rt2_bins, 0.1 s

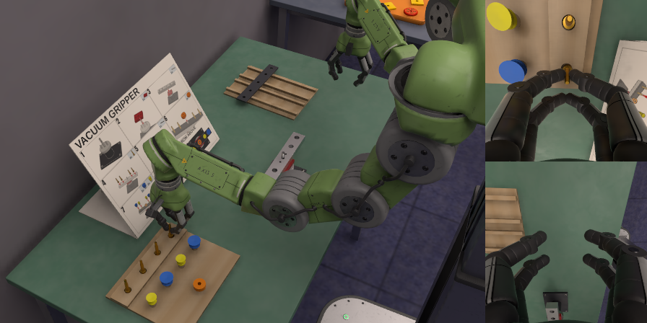R 347 -469 149, 0 0 -100, -100 4 0, 47, tips 18 -32 146, 18 31 146, -18 31 146, -18 -32 146. L 586 170 45, 0 1 -100, 100 -4 0, 2, tips 18 10 146, 18 -8 146, -18 -6 145, -18 5 145. Base. Camera 70 877 1130, 30 -64 -71, -91 -42 0

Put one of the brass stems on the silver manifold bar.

0 128 128 128 128 128 128 160 128 128 128 128 128 128 128 128 128 128 128 128 128 128 134 128 128 128 255 128 130 129 128 126 129 128 126 130 128 130 130 128 128 128
